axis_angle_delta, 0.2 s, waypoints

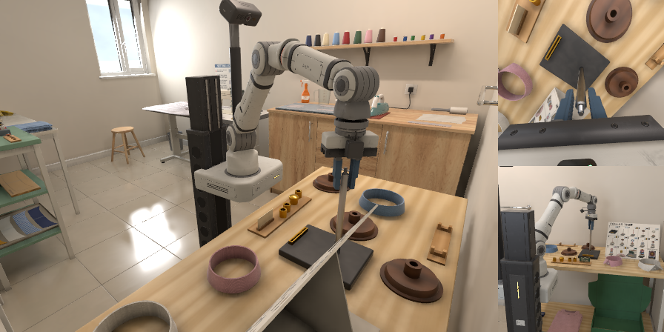R 604 -302 225, -1 0 -100, 80 60 -1, 24. Base. Camera 774 -897 500, -56 74 -36, 80 59 -3

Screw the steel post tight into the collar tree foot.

position: 0.1 0.1 0.0; rotation: 0.00 0.00 1.00 11.0
base: 0.0 0.0 0.0
